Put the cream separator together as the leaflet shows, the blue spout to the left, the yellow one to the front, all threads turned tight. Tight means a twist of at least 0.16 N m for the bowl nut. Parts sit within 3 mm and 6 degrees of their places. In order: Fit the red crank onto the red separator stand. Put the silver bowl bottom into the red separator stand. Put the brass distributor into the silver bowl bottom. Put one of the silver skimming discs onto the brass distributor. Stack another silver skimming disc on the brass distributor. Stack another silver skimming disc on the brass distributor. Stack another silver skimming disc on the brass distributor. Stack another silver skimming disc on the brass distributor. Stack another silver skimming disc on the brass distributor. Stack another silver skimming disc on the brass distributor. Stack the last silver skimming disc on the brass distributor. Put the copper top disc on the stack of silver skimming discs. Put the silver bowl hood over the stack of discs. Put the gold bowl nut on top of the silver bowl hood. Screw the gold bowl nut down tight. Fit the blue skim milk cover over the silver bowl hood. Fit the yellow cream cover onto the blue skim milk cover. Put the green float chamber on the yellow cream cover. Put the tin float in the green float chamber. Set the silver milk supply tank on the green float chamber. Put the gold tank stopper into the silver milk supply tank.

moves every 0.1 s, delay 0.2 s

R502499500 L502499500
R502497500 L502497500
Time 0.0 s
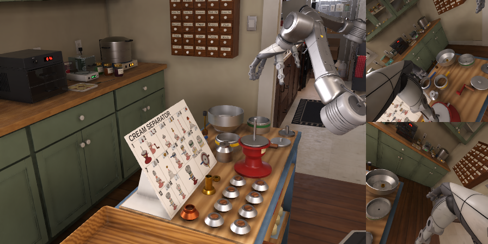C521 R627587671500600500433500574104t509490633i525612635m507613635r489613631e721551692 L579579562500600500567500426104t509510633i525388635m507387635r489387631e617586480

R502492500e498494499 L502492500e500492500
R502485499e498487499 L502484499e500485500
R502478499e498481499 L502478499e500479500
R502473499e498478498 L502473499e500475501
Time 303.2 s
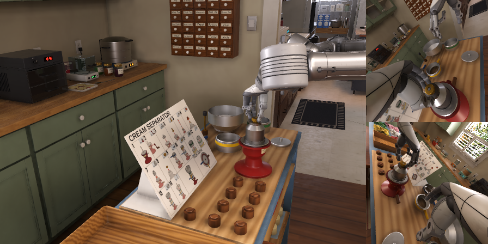C521 R594605602500600500404500474083t510501634i526600635m507601636r489543571e686565662 L564611545500600498548498412031t515473634i526425636m507426635r489456571e555546435

L501500500500445502500i500499500
L501500499499468502500
L501500498499489502500
L500501497499498501500
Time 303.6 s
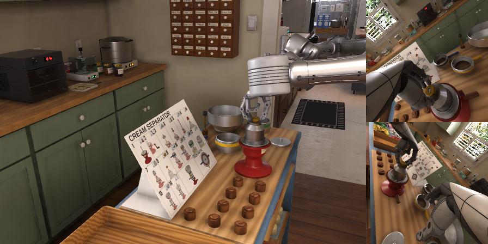C521 R594606602500600500404500474083t510501634i526600635m507601636r489543571e685565662 L564612546500600500598500479030t515473634i526427635m507426635r489456571e552554455

hold
hold
Lt500498500i500503500m500503500
Lt501495500i500505500m500505500
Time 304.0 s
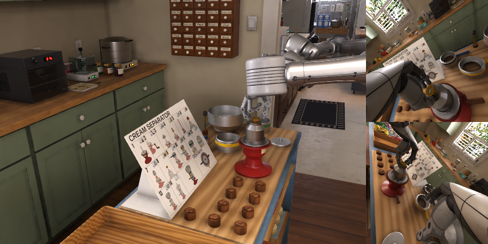C521 R594605602500600500404500474083t510501634i526600635m507601636r489543571e685565662 L564611545499600499599501488030t515473634i526426635m507426635r489456571e552554459

Li500505500m500505500
Lt500498500i500505500m500505500
Lt500495499i500502499m500501499
Lt501489497i499505498m500503498r500500497
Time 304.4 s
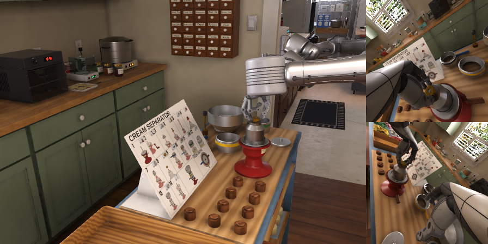C521 R594605602500600500404500474083t510501634i526600635m507601636r489543571e686565662 L565611546499600499599501488024t515470634i526430636m507431635r489456571e552554460

Lt501483495i498507497m500505497
Lt501484495r500500497
L500500498t501483495i499509498m500506498r500500497
Lt501484495r500500497
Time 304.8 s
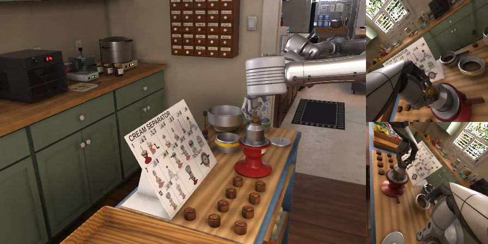C521 R594605602500600500404500474083t510501634i526600635m507601636r489543571e685565662 L565612546499600499599501488020t515468634i525430635m507433634r489456568e552554460

L500500499500507500500t501485496i499509498m500505499r500500497
L500500500500529499500t500489497i499506498m500502499r500499497e500491485
L501500500501550498500t500489497i499507498r500499497
Re511497502 L501500499501560498500t501486496m500504498r500499497e504485454
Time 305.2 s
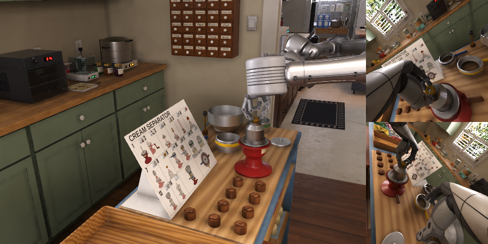C521 R594605602500600500404500474083t510501634i526600635m507601636r489543571e685565662 L565612546499600498598501480020t515468634i526431635m507434634r489456565e552554459

L500501497501562499500t501485496i499507498m500507498
L501501498501562499500t501484496i498509498m500507498r500499498e506475473
L501500499501558498500t501485496
L503500499502549498500t500486496i498511497r500498499e502458510
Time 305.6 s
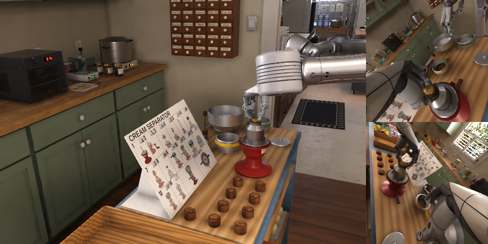C521 R594605602500600500404500474083t510501634i526600635m507601636r489543571e686565662 L565612546499600497550498414020t516467634i526430635m506433635r489455562e554548438

L504499499502540498500t500486496i499513496m501504498
L503499499501535498500t500486496
L502499499500535499500t500486496e496486529
L503499498500536499500t500486496e491523524
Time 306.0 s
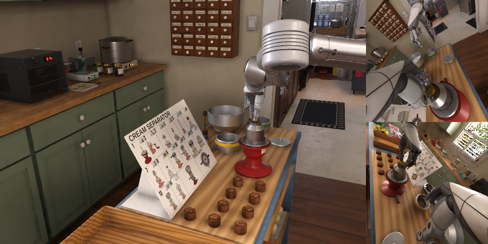C521 R593606602500600500404500474083t510501634i526600635m507601636r489543571e686565662 L564612546499600499486499401019t516467634i525429636m506434634r489453560e556532435

L504500497500539499500t500486496m500503499e489543523
L504500496499543498500t500486495e490539534
L503500497499551499500t500486496e491530550
L503501497499559499500t500487496
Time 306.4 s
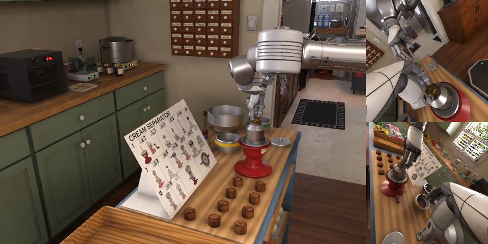C521 R594605602500600500404500474083t510501634i526600635m507601636r489543571e686565662 L564612547498600500438499421019t516467634i526429636m506434634r489453560e555536441

L504501497498562499500t499487496e498515569
L502501497498553499500t499487496m500505498e501508565
L501500496498531499500t499486496
Lt499486496i498511497
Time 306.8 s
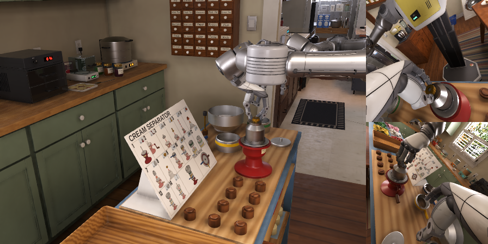C521 R594605602500600500404500474083t510501634i526600635m507601636r489543571e686565662 L564612547500600501400500491019t516467634i526430635m506434634r489453560e552546458

Lt499485496
Lt499485496
L501500498500500500500t499485496m501504498
Lt499485496
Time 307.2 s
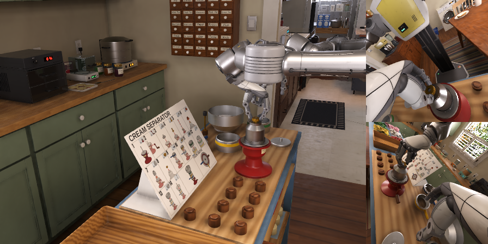C521 R594605602500600500404500474083t510501634i526600635m507601636r489543571e685565662 L565612547501600500400501508019t516467634i525430635m506434634r489453560e552547466

Lt499485496
L500500497t499485496
L501500498500500500500t499485496
Lt499485496
Lt499485496
Lt499485495
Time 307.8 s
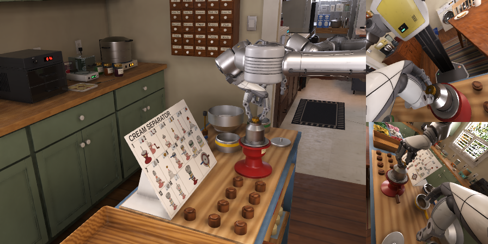C521 R594605602500600500404500474083t510501634i526600635m507601636r489543571e685565662 L565612547501600500400501509019t516468634i526430635m507434634r489453560e552547466

Lt499488497i499508498m500503499
Lt500495499i500503499m500501500
Lt500501500i500499500m500499500
hold
Lt500501500i500499500m500499500
Li500499500m500499500
Lt500502500i500497500m500497500
Lt500503500i500497500m500496500
Lm500496500
Lm500497500r500502503
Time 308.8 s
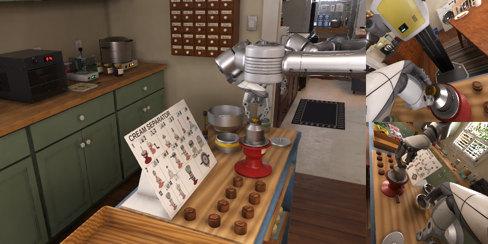C521 R594605602500600500404500474083t510501634i526600635m507601636r489543571e685565662 L565611547501600500400501509026t515471634i526427636m507431634r489453560e552547466

Lr500501505
Lm500498501r500501506
L501501498500497501500r500501506
L500501496499477502500r500501505
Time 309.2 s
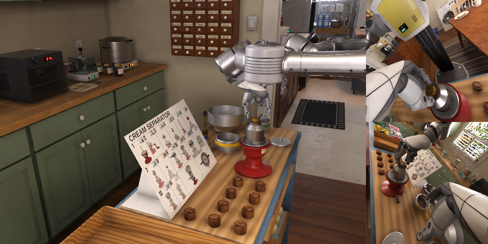C521 R594605602500600500404500474083t510501634i526600635m507601636r489543571e686565662 L565611547501600500400501509030t515473634i526425636m507427634r489455564e552547466

L498501493499454502500r500502504e499493467
L498500492501441501500r500501503e501487454
L500500494502439501500e504481456
L501500497502445500500e506477466
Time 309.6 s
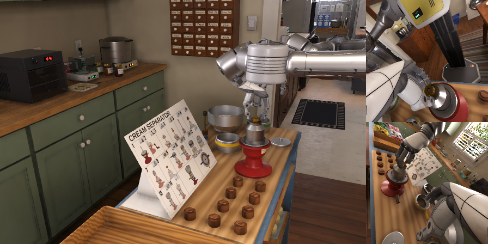C521 R594605602500600500404500474083t510501634i526600635m507601636r489543571e685565662 L564612546498600498406498467031t515473634i526425636m507426635r489456570e552546458

L501500499502453500500e506471481
L500501499502458500500
L500500498502461501500i500501500e504481494
L502500497502463500500
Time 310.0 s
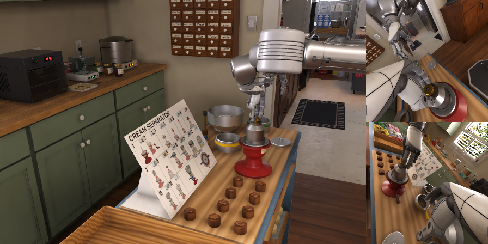C521 R594605602500600500404500474083t510501634i526600635m507601636r489543571e686565662 L564612545499600497454497411031t515473634i526425636m507425636r489456571e555536440

L503500498503464500500
L502501498502459501500
L501501498502450502500
L500501500502443502500e491536532
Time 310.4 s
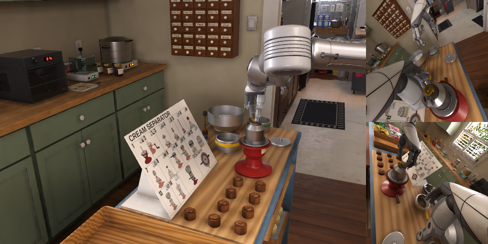C521 R594605602500600500404500474083t510501634i526600635m507601636r489543571e686565662 L565612545500600498506498400031t515473634i526426636m507426636r489456571e557535434

L500500500502440501500
L501500500501438501500e489519567
L501501500500438502500
L501500500499450502500
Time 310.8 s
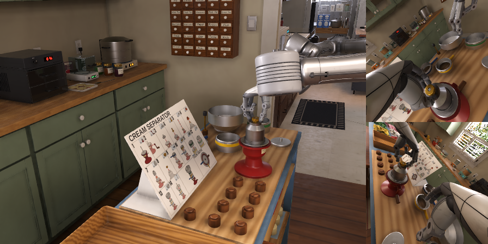C521 R594605602500600500404500474083t510501634i526600635m507601636r489543571e686565662 L565612545501600500577499437031t515473634i526426636m507426636r489456571e554549439

L501499499499473502500
hold
L500500497
hold
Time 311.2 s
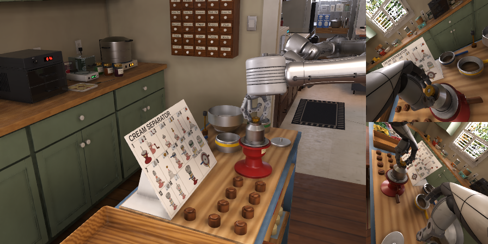C521 R594606603500600500404500474083t510501634i526600635m507601636r489543571e685565662 L565612546500600500599500489031t515473634i526426636m507426636r489456571e552554458

Lt501496500i500504500m500504500
Lt501495500i500506500m500505500
Lt501495500i500506500m500505500
Lt500498500i500502500m500504500
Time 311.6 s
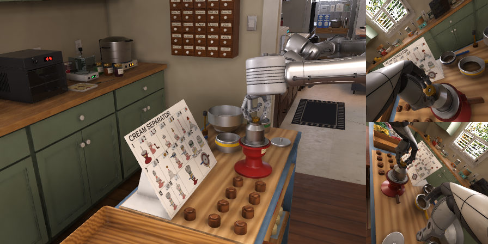C521 R594605602500600500404500474083t510501634i526600635m507601636r489543571e685565662 L565611545499600499599501489027t515471634i526428636m507428636r489456571e552554459

Lt500494499i499504499m500502499r500500499
Lt501488497i499507498m500504498r500500497
Lt502483495i498509497m500506497
Lt501484495r500500497
Lt501488497i499509498m500504499r500500497
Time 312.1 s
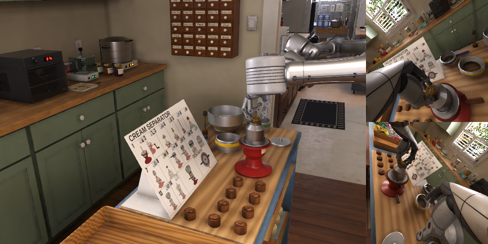C521 R594605602500600500404500474083t510501634i526600635m507601636r489543571e685565662 L565611545499600499599501489021t515469634i526430636m507432635r489456570e552554459

Lt501488497r500500497
L500501499500511500500t501488497r500500497
L500501500500534499500t501488497r500499497
L500501500500553499500t501487497r500499497e502489460
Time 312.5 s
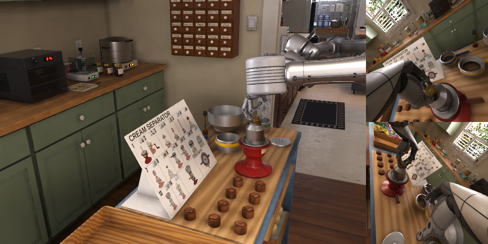C521 R594605602500600500404500474083t510501634i526600635m507601636r489543571e685565662 L565611545499600499599501489020t515468634i526430636m507433635r489456566e552554459

L500501498501561499500t501486496i498508497m500506498r500499497
L500501497501562499500t501483495i498509497r500499497
L500501497501560499500t501482495m500508497e506476474
L500500498501555498500t501483495i498511497r500499499
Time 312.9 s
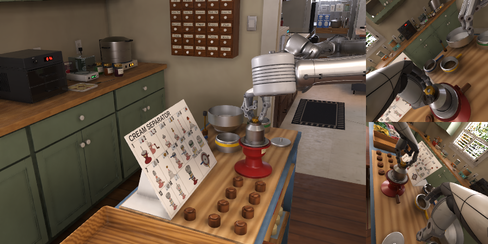C521 R594605602500600500404500474083t510501634i526600635m507601636r489543571e685565662 L565612546499600498573499431020t515468634i526432636m506432635r489455563e553550442

L502500499501546498500t501484495i498513496m500506498r500499499e501459510
L503500499501539498500t501484495m500504498
L503499498501536499500t500485495i498515496m501502499
L502500498500536499500t500484495i498514496e496492527
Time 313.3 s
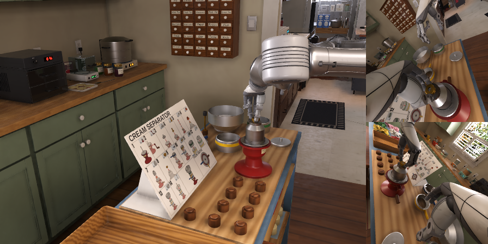C521 R593605602500600500404500474083t510501634i526600635m507601636r489543571e686565662 L564612546499600498504498400018t516466634i526429636m506436634r489454560e556537434

L503500498500538499500t500485495e491528523
L504500497499541498500t500485495e489544525
L504500496499547498500t500485495
L503500497499555499500t499488497i499514496
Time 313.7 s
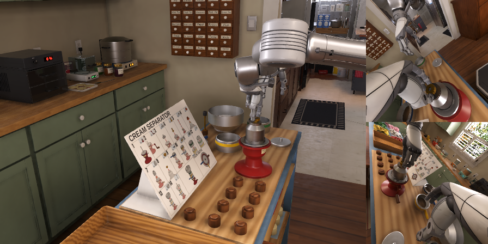C521 R594606602500600500404500474083t510501634i526600635m507601636r489543571e686565662 L563612546498600500454499411018t516466634i525428636m507436634r489454560e555534439

L503500497498560499500t499487496e494520566
L503500496498562499500t499486496i498517495e498510572
L502500496498547499500t500485495i497515495m500505498
L501500497499523500500t500485495i497513496m500507497
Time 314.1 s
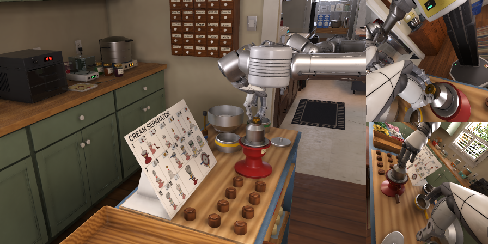C521 R594605603500600500404500474083t510501634i526600635m507601636r489543571e686565662 L564612547499600501406499467019t516466634i526429636m507433635r489454560e552547454

Lt500484495i498512496
Lt500484495m500506498
L501500498500500500500t500483495
Lt500484495
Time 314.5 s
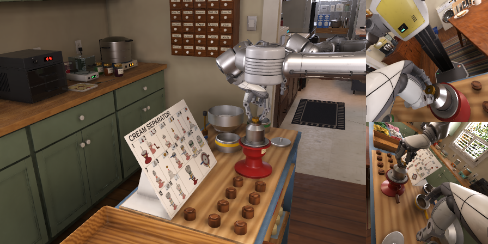C521 R594605602500600500404500474083t510501634i526600635m507601636r489543571e685565662 L565612546500600501400500509020t516468634i525430636m506433635r489454560e552548465

Lt500483495m500505498
Lt499483495
Lt499483495
L501500498500500500500t499483495
Lt499483495
Lt499483495
Lt499483495
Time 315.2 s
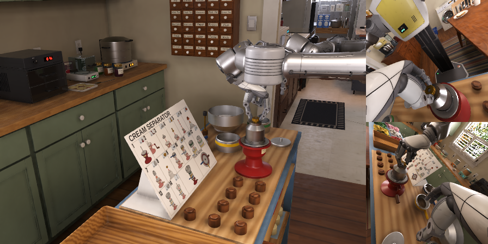C521 R594605602500600500404500474083t510501634i526600635m507601636r489543571e685565662 L565612547500600501400500509019t516468634i526430636m506433635r489454560e552548465

Lt499489497i499508498m500503499
Lt500497500i500502500m500501500
Lt500501500i500499500m500499500
hold
Li500499500m500499500
Lt500500499i500499500m500499500
Lt500503500i500496500m500496500
Lt499504500m500495500
hold
Lt500501500m500497500r500502505
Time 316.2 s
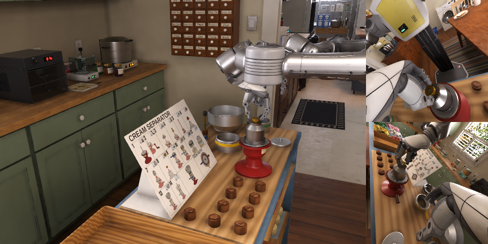C521 R594605602500600500404500474083t510501634i526600635m507601636r489543571e685565662 L565612547500600500400500509027t515471634i526427636m506430635r489454560e552548465

hold
Li500501500r500500507
L500501498499492500500r500501506
L499501496499469501500m501500500r500501506
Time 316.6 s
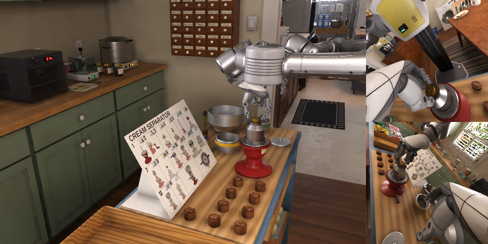C521 R594605602500600500404500474083t510501634i526600635m507601636r489543571e685565662 L565611547500600501400500509031t515473634i526425636m506426635r489456564e552548465

L498501494499449501500e500491463
L498501494500440500500e502484457
L499500496501440500500e505479459
L500500498502447501500e506475470
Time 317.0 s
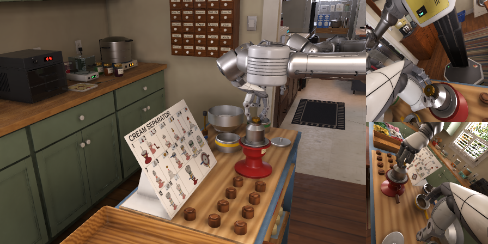C521 R594605602500600500404500474083t510501634i526600635m507601636r489543571e685565662 L564612546499600498408498460031t515473634i526426636m507426635r489456571e552546456

L500500499502454501500e506471483
L500500499502458501500i499501499
L501500498502460500500e504485494
L503500497502463500500
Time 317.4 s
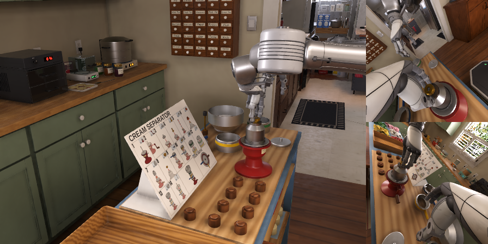C521 R594605602500600500404500474083t510501634i526600635m507601636r489543571e686565662 L564612546499600497459497409031t515473634i526425636m507426635r489456571e555536440

L503501497502462501500
L502501498501454502500
L500501499501446502500
L500500500502441502500e489531538
